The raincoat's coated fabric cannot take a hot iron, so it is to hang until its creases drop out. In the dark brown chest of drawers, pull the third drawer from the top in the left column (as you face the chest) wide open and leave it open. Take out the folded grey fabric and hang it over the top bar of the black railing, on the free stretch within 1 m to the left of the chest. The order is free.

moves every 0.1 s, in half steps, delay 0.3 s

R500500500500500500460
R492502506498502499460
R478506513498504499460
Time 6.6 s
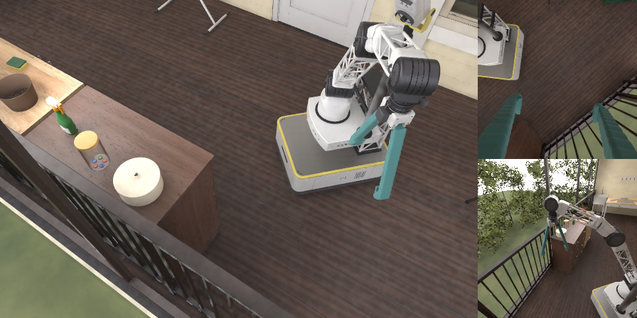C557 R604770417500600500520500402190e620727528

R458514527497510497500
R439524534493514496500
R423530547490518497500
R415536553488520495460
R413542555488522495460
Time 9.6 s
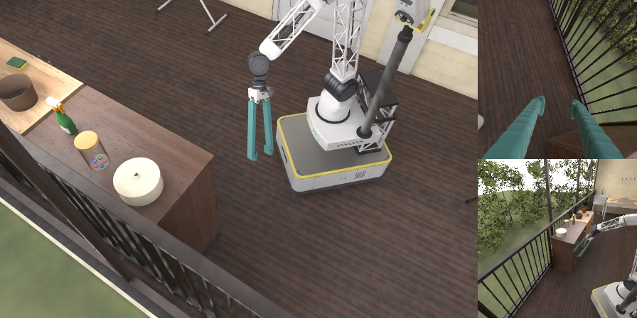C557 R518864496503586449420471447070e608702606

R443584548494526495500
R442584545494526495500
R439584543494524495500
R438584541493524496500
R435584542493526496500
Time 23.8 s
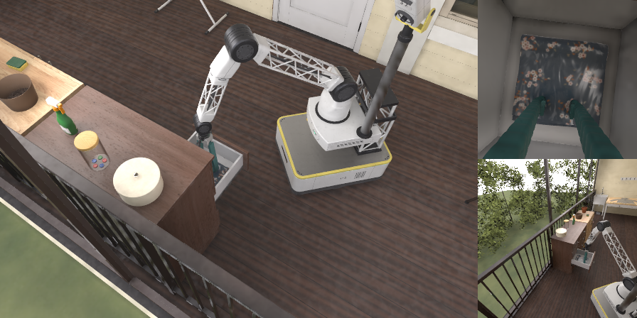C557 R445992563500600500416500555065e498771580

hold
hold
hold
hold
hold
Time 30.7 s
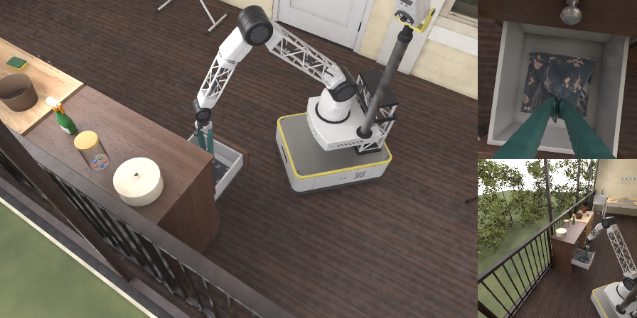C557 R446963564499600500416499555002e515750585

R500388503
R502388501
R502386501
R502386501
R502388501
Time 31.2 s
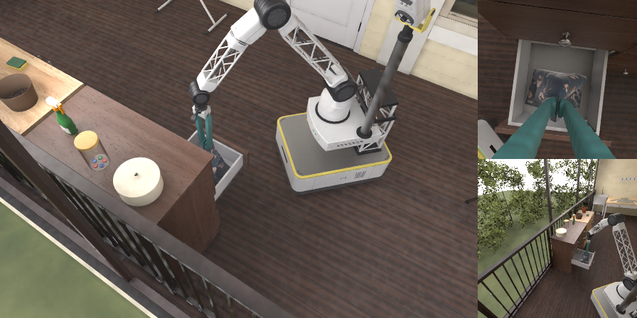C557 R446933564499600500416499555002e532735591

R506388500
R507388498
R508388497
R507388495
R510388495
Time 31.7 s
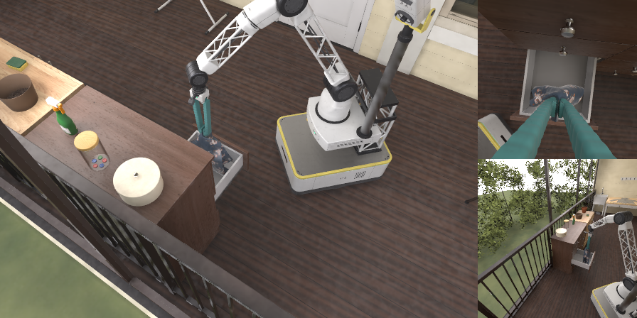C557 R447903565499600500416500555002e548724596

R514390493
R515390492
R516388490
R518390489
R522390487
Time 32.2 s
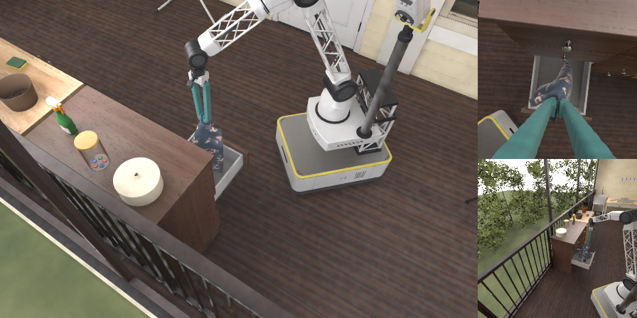C557 R449874563499600500416500555002e562716599

R523392486
R524392484
R522400484
R520410486
R516430490
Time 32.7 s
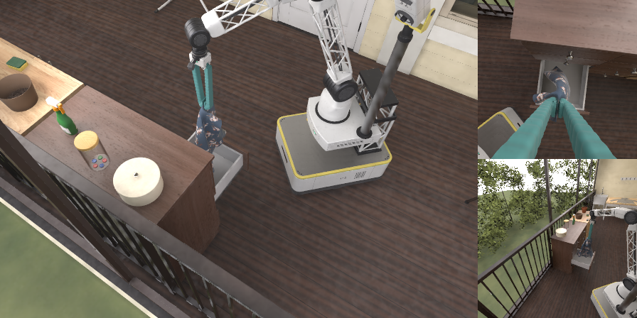C557 R454844560499600500416499555002e574711601

R511454494
R505478497
hold
hold
hold
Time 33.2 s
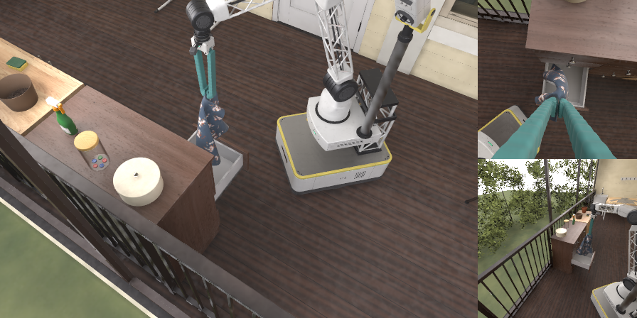C557 R459823557499600500416499555002e580709602

hold
hold
hold
hold
hold
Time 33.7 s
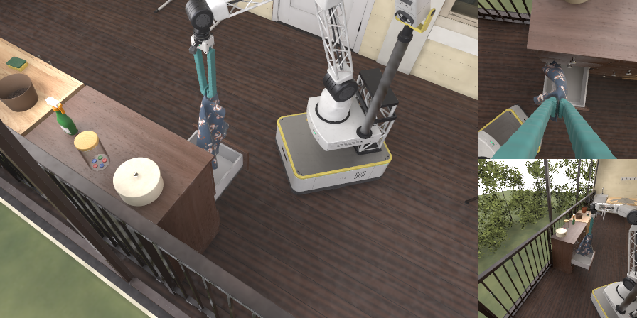C557 R459823557500600500416500555002e580709602

hold
hold
hold
hold
hold
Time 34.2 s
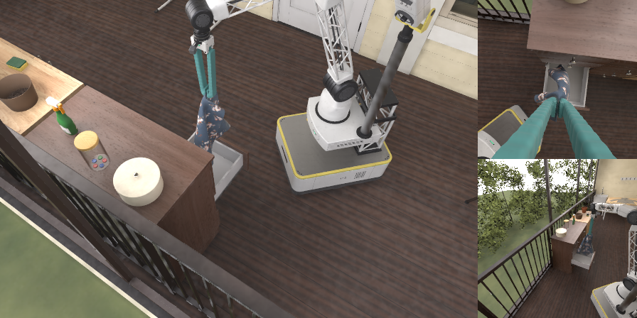C557 R459823557500600500416500555002e580709602

hold
hold
hold
hold
hold
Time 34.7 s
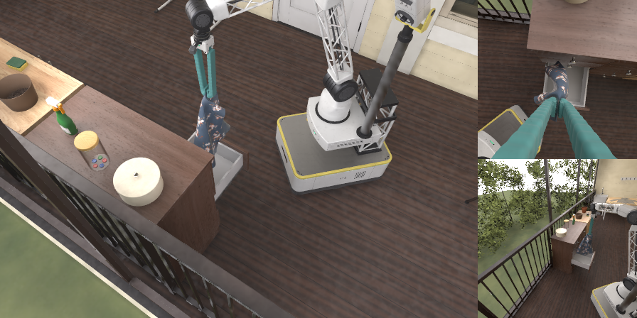C557 R459823557500600500416500555002e580709602

hold
hold
hold
hold
hold
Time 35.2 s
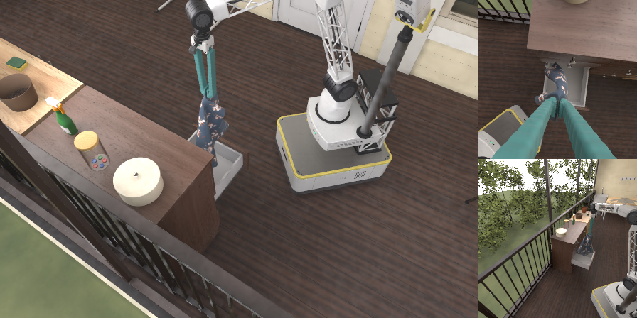C557 R459823557500600500416500555002e580709602

hold
hold
hold
hold
hold
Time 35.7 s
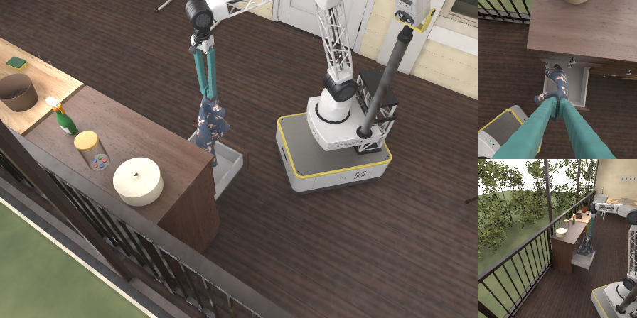C557 R459823557500600500416500555002e580709602

hold
hold
hold
hold
hold
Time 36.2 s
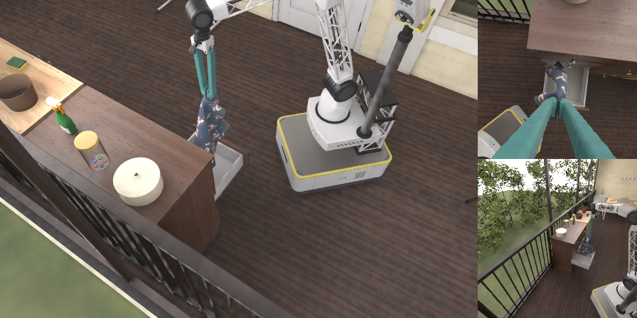C557 R459823557500600500416500555002e580709602

hold
hold
hold
hold
hold
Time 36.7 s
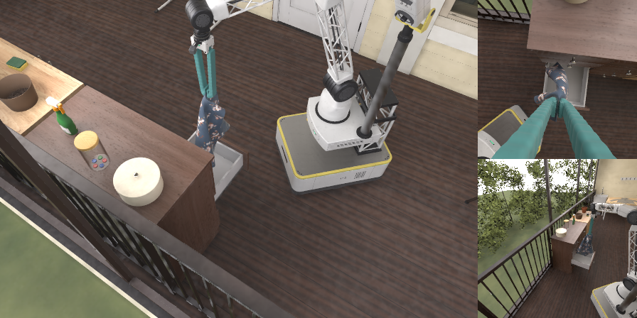C557 R459823557500600500416500555002e580709602

hold
hold
hold
hold
hold
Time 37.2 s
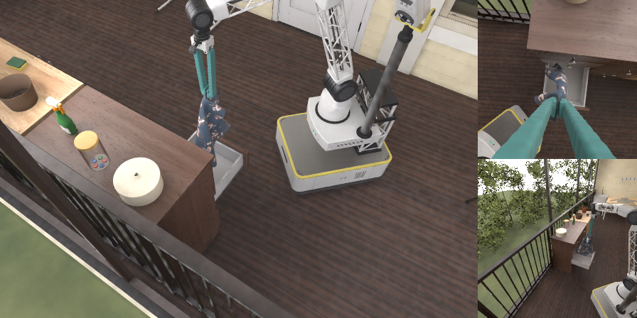C557 R459823557500600500416500555002e580709602

hold
hold
hold
hold
hold
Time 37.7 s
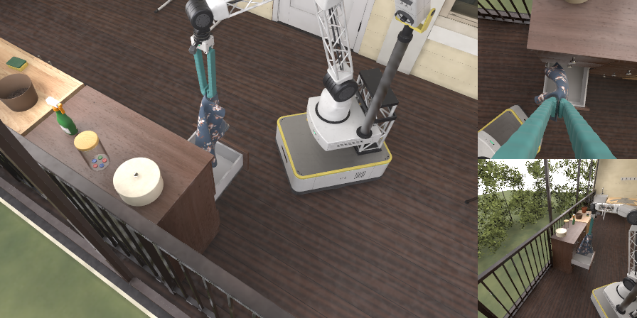C557 R459823557500600500416500555002e580709602

hold
hold
hold
hold
hold
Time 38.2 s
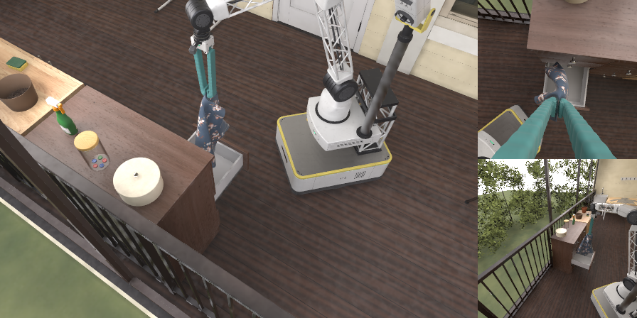C557 R459823557500600500416500555002e580709602

hold
hold
hold
hold
hold
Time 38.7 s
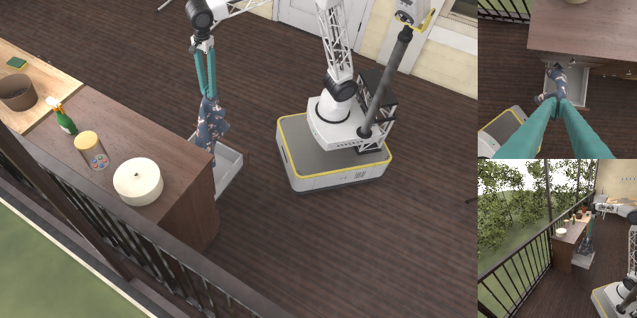C557 R459823557500600500416500555002e580709602

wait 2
R505490494
R513480488499500504500
R524468478498498506500
R532458472495496509500
R537448463495496512500
R545436457494496513500
R552428449491494513500
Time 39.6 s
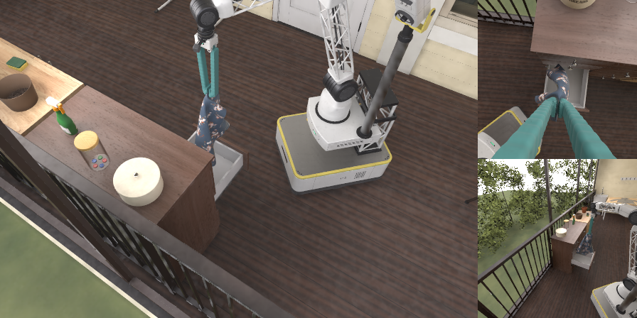C557 R463818553497600499416498554002e584708602

R556422448491494513500
R558418445488494514500
R558420442488494514500
R557420443488492514500
R555422439487492512500
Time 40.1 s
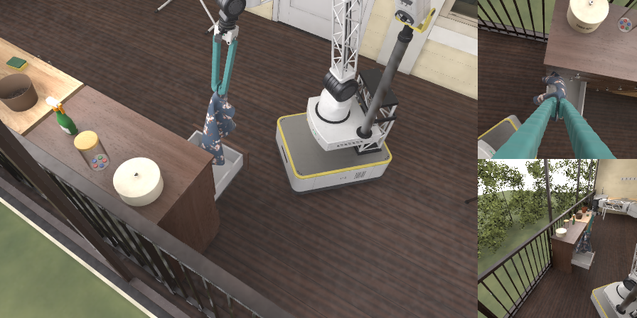C557 R475800541484599493414490551002e604703606

R551420438484492513500
R549420434484492513500
R546420431484492513500
R543422429483492514500
R541422427483490514500
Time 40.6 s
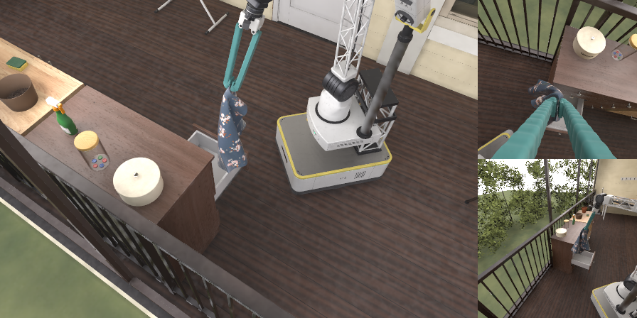C557 R490779525472594482413483547002e623700614

R541422425481490513500
R535426422481490513500
R534424421481488513500
R529424417481486513500
R526428414481486513500
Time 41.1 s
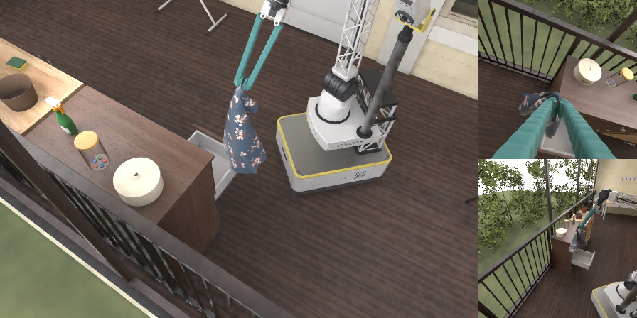C557 R500759505462587469413477543002e633699621

R525430413481488513500
R522428413480488514500
R519428411480486514500
R516432408480486514500
R512434407480486514500
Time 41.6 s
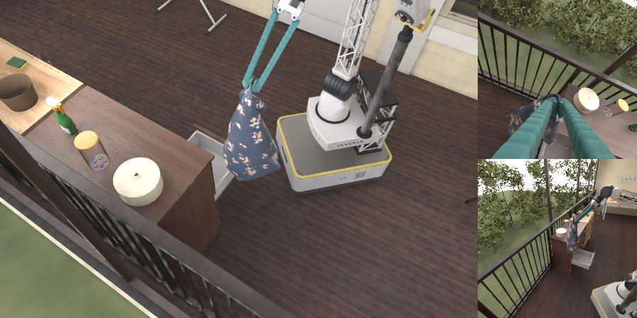C557 R508739483455576454412471538002e636699624

R510434406480486514500
R507434406481486516500
R507436403481486516500
R506434405480486517500
R504436403480488517500
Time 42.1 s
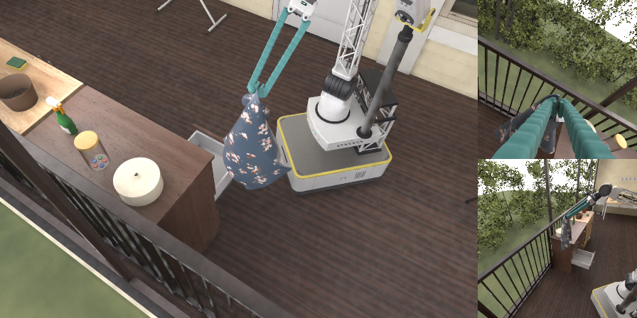C557 R511722459452563439412465533002e634699621

R504438403482488518500
R506436405482488518500
R503436405482488518500
R503438402482488518500
R501438401482488518500
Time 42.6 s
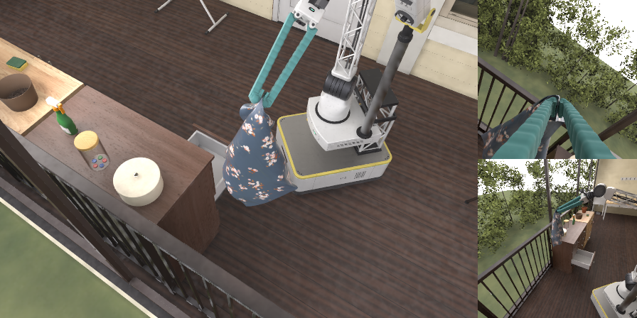C557 R512705434451547427415456529002e629700614

R498442401482490518500
R494444400480490520500
R490448399482492521500
R481450399483492520500
R479454395483492517500
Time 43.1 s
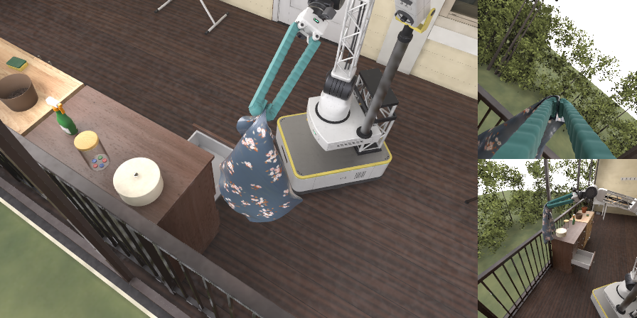C557 R512689408452530418420447528002e622701602

R472458397482494518500
R471460396483496520500
R465464396484498518500
R460470397484498518500
R454474397483498517500
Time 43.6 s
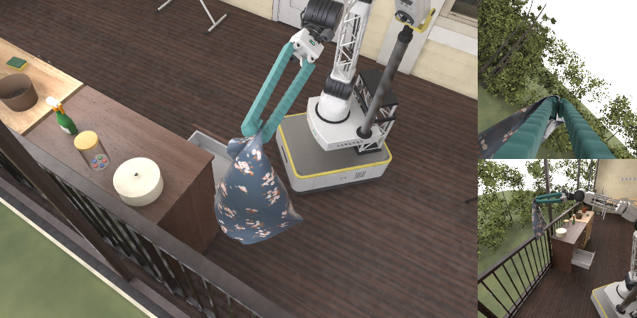C557 R506677381453512412427439531002e613705583

R450478399484498515500
R447482399485500514500
R442486402485502514500
R444488409485502514500
R444492418487500512500
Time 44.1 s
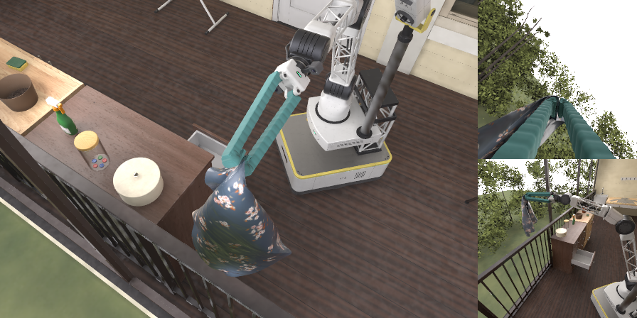C557 R495669354454498411435433536002e601715558

R452494433488500511500
R458496445489502509500
R471494460
R479496472493500505500
R488496487495500503500
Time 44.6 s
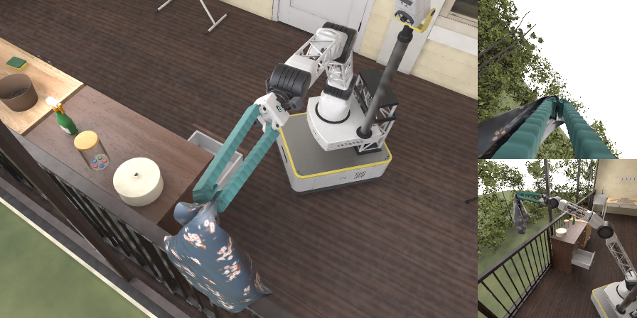C557 R481667333454487412441430541002e586732531

hold
hold
hold
hold
hold
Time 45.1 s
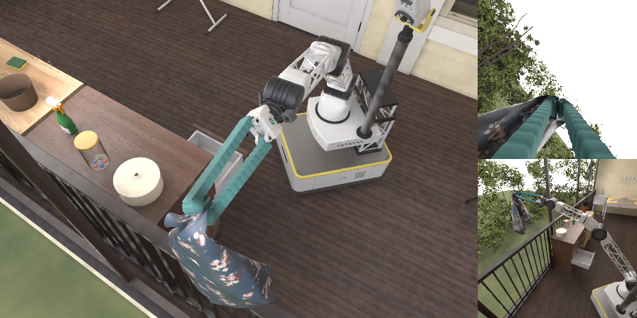C557 R478667328454483413443430544002e581740522

hold
hold
hold
hold
hold
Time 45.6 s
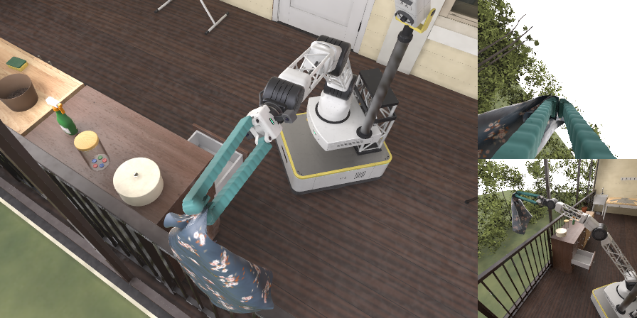C557 R478667328454483413443430544002e581740522

hold
hold
hold
hold
hold
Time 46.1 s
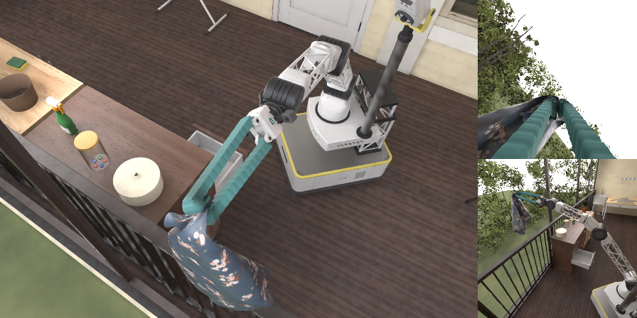C557 R478667328454483413443430544002e581740522

hold
hold
hold
hold
hold
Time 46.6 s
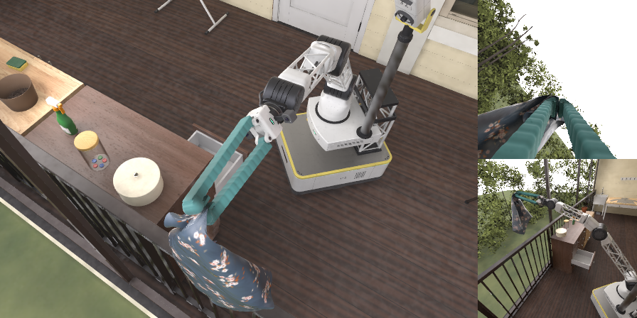C557 R478667328454483413443430544002e581740522

hold
hold
hold
hold
hold
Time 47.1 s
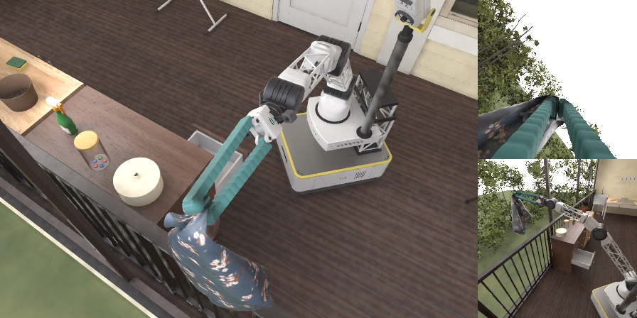C557 R478667328454483413443430544002e581740522

hold
hold
hold
hold
hold
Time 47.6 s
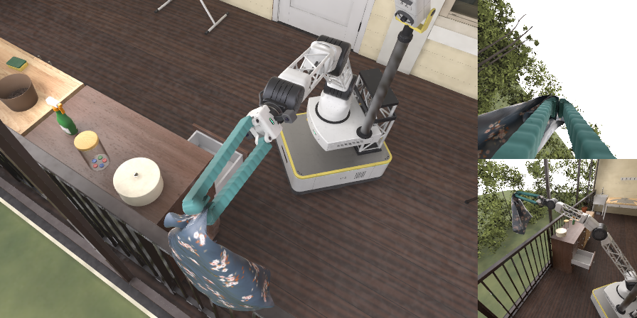C557 R478667328454483413443430544002e581740522

hold
hold
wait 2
R499512502501500498500
R500528500504500498500
R502546501505500497500
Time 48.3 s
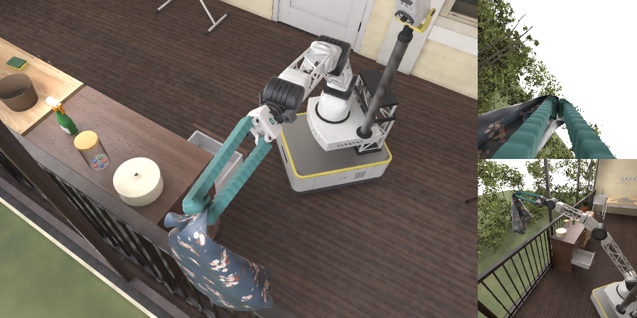C557 R478667328454483413443430544002e581740522

R502562501508500497500
R500574503510500495500
R499580502512500495500
R499584502514500493500
R500584503514500493500
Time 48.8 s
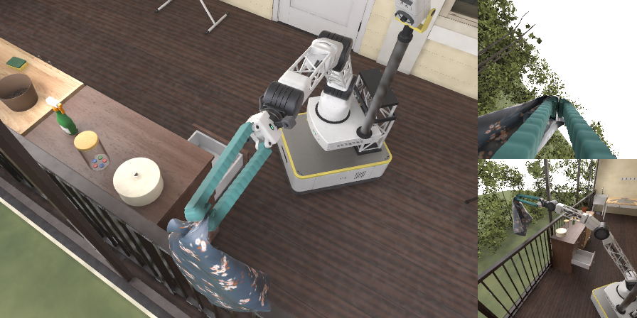C557 R478676328454487412442430541002e583736526

R502582504514500493500
R500586500514500493500
R500586500512500492500
R500584500512500492500
R502582501514500493500
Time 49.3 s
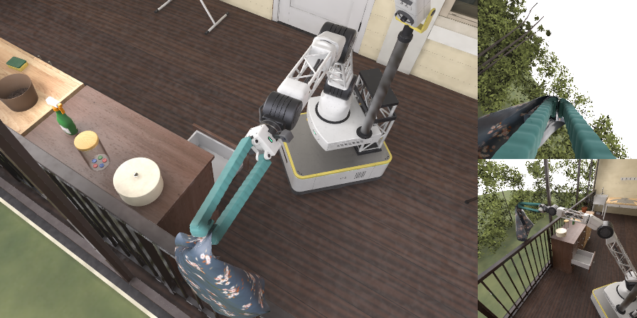C557 R478698328453497412439429535002e586732532

R500584500514500493500
R500582503514500493500
R499584502514500493500
R500582503514500493500
R500586500512500492500
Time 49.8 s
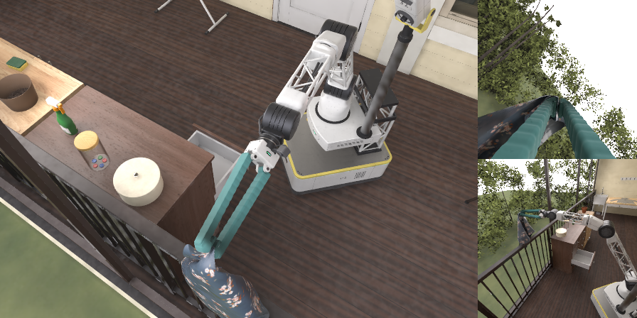C557 R478720328453508412435429528002e587730533

R502582501511500494500
R500584500512500495500
R502582501512500495500
R500584503514500493500
R500584503514500493500
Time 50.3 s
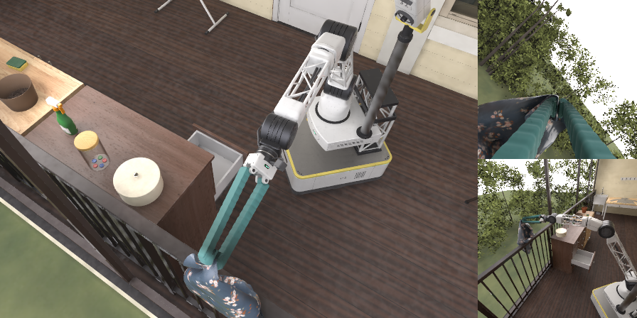C557 R478743328454519413431431521002e587731533

R500584503512500492500
R506582511512500492500
R516572527514500493500
R534550553512500495500
R546530572511500494500
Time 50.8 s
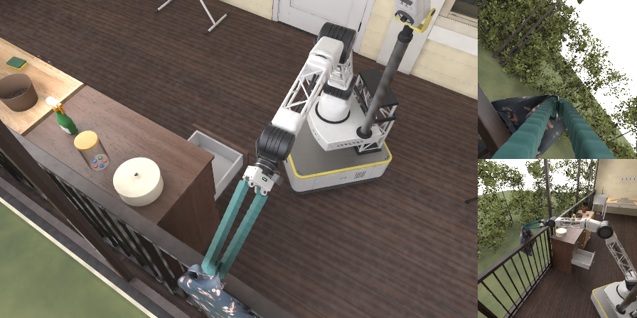C557 R478765328455530416428433514002e586732531

R556512585510498495500
R555510587511498494500
R555514587512498495500
R554520584514500493500
R551534581514500493500
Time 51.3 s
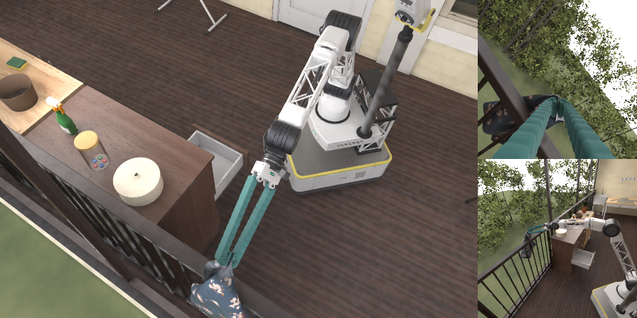C557 R489778344457539418425435508002e594721546

R547550575514498493500
R542564568515498492500
R537574558515500492500
R532584549515500492500
R526590541514500493500
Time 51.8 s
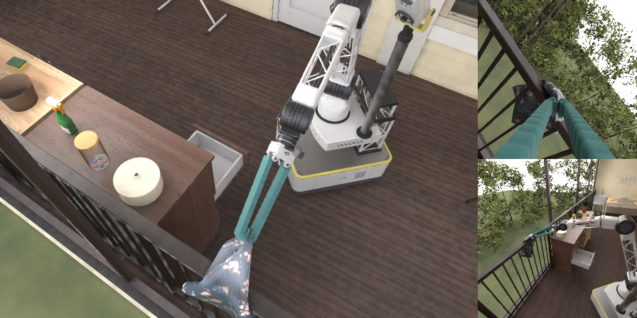C557 R501785363459546421422437503002e602714559

R518594526514498493500
R506598511514498493500
R495598493511500494500
R487590481508502497500
R479584466508500497500
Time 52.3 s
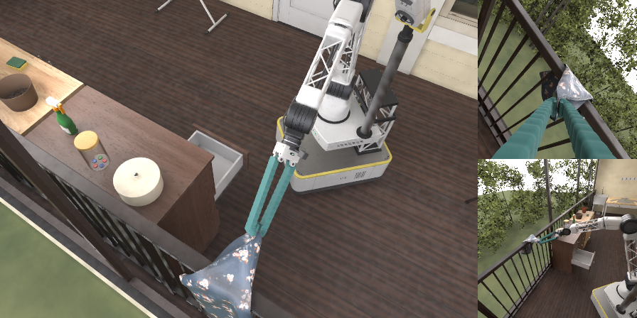C557 R509807375462556426419441497002e604712563

R473576458505500497500
R468574454
R470570453501502498500
R471566457
R476554463503500500500
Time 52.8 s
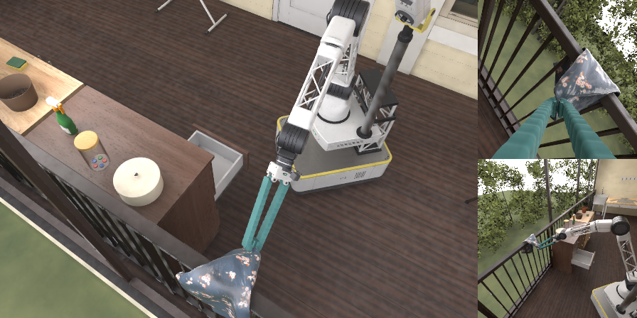C557 R505831369465563431417445492002e597719550

R480540475
R487530481
R494514492
hold
hold
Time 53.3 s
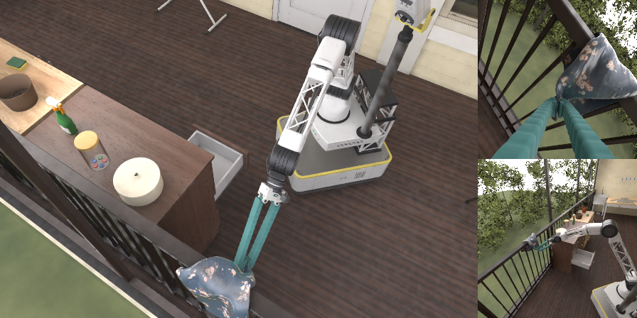C557 R498846359465565432416446491002e589728536

R500498500
hold
hold
R500500500
hold
